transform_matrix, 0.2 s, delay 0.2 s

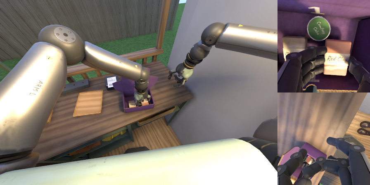R 525 -307 203, 14 11 -98, -75 -63 -18, 6, tips 0 -45 145, 23 15 147, 0 -21 98, -23 14 147. L 491 -74 53, 10 -3 -100, 7 -100 3, 46, tips 0 59 145, 23 -3 140, 0 -5 141, -23 -4 141. Base. Head -7 53. Camera 130 -11 656, 59 -7 -80, -12 -99 0
right matrix: 0.642 -0.755 0.137 0.525 -0.767 -0.631 0.114 -0.307 0.001 -0.178 -0.984 0.203; gripper: 0.006; thumb: 0.000 -0.045 0.145; index: 0.023 0.015 0.147; middle: 0.000 -0.021 0.098; ring: -0.023 0.014 0.147
left matrix: 0.993 0.068 0.096 0.491 0.071 -0.997 -0.025 -0.074 0.094 0.032 -0.995 0.053; gripper: 0.046; thumb: 0.000 0.059 0.145; index: 0.023 -0.003 0.140; middle: 0.000 -0.005 0.141; ring: -0.023 -0.004 0.141
base: 0.000 0.000 0.000
head: -0.125 0.925

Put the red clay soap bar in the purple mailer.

right matrix: 0.642 -0.755 0.137 0.524 -0.767 -0.631 0.114 -0.307 0.001 -0.179 -0.984 0.203; thumb: 0.000 -0.046 0.145; middle: 0.000 -0.022 0.098
left matrix: 0.993 0.068 0.095 0.490 0.071 -0.997 -0.026 -0.074 0.093 0.033 -0.995 0.030; gripper: 0.031; thumb: 0.000 0.034 0.146; index: 0.023 0.008 0.135; middle: 0.000 0.008 0.134; ring: -0.023 0.008 0.134
head: -0.127 0.927
